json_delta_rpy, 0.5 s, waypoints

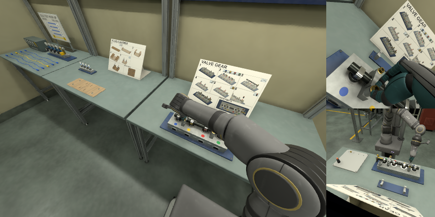R 426 300 107, -2 0 -100, 99 -15 -2, 2, tips 13 29 104, 13 50 105, 5 38 53. Base. Camera 10 199 596, 62 34 -71, 49 -87 0

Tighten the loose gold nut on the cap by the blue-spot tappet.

{"arm": {"position": {"x": 0.3, "y": 0.2, "z": 0.8}, "rotation": {"roll": -0.5, "pitch": -1.2, "yaw": -43.1}, "grip": 0.00, "thumb": {"thumb_x": -0.1, "thumb_y": 1.8, "thumb_z": -0.4}, "index": {"index_x": 0.1, "index_y": -2.0, "index_z": -0.6}, "middle": {"middle_x": 0.0, "middle_y": -0.4, "middle_z": 0.2}}}
